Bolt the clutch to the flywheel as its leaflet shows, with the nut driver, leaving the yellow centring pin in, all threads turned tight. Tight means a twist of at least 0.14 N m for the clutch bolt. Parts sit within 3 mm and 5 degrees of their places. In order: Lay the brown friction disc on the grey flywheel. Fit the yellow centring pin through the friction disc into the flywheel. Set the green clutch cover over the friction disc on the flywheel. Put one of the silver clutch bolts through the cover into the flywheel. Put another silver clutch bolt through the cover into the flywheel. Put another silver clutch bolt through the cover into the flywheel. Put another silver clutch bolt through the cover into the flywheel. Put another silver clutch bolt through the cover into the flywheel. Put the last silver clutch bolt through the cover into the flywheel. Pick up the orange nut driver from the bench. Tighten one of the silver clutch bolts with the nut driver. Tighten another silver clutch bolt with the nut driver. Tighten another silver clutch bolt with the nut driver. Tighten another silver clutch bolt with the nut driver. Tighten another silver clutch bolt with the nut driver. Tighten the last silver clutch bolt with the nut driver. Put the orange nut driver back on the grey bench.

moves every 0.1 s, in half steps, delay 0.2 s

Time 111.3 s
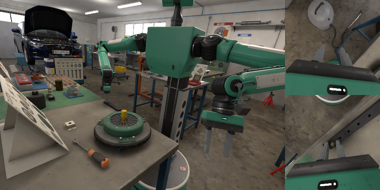C519 R441609504501600500524500403022e413513581 L565577340491594467403500526046e659508379

hold
hold
hold
R501496502
R501484502
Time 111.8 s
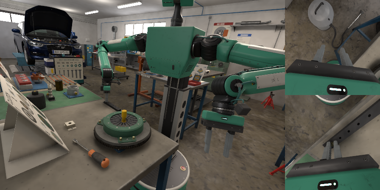C519 R441609504501600500524500403009e413513581 L565577340491594467403500526046e659508379

R502470499
R505458487
R509450467e487496477
R512452441e476506447
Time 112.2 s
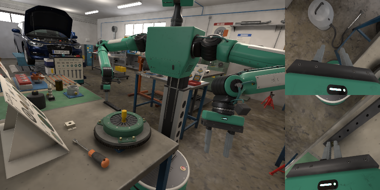C519 R441605503501600500524500403009e413511582 L565577340491594467403500526046e659508379

R518460421e470522421
R521470408
R523476408500498500500
R519480418
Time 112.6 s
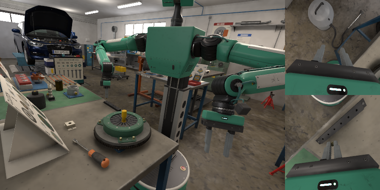C519 R444595489501600500524500403009e407515567 L565577340491594467403500526046e659508379

R517484428
R517482424
R519478414
R521476407
